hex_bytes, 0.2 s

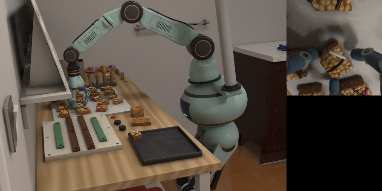R -358 532 1725, 0 100 0, 87 0 -50, 59, tips 0 -37 146, 33 19 146, -32 19 147. Base. Camera 1418, -2 28 96, 100 6 0

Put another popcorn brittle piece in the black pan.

80180081D800800800955800800800800800800800800800800800800
